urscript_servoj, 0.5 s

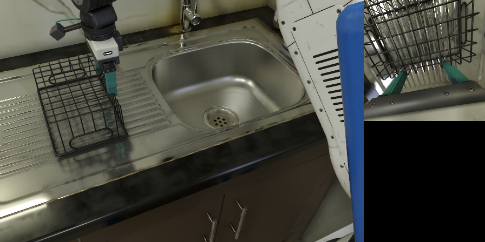R joints -20 35 90 0 55 -70, 851 198 915, 0 0 -100, 100 -1 0, 91. Camera 187 334 1428, 63 -33 -70, -43 -90 4
servoj([-0.3529, 0.6075, 1.5704, 0.0046, 0.9597, -1.2146])
rq_move(44)

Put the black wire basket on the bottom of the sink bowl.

servoj([-0.3528, 0.6340, 1.5856, 0.0047, 0.9180, -1.2150])
rq_move(56)
